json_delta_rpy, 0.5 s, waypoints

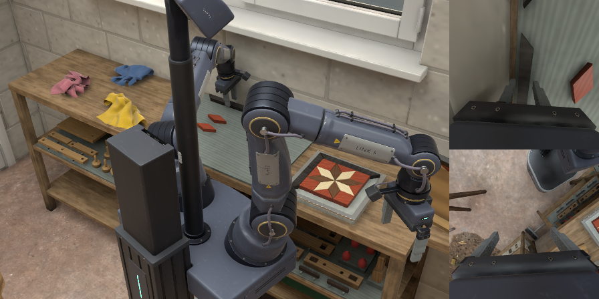R 180 -471 302, -1 0 -100, 44 90 0, 110. L 601 526 41, 17 4 -98, -96 -20 -17, 37. Base. Camera -656 -836 1174, 53 60 -60, 73 -68 -3

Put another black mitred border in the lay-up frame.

{"right": {"position": {"x": 0.1, "y": 0.2, "z": 0.1}, "rotation": {"roll": 0.1, "pitch": 0.0, "yaw": 0.0}}, "left": {"position": {"x": -5.0, "y": -1.2, "z": -10.9}, "rotation": {"roll": -0.8, "pitch": 2.0, "yaw": 0.0}}, "base": {"forward": 0.0, "left": -0.1, "turn_left": 0.0}}
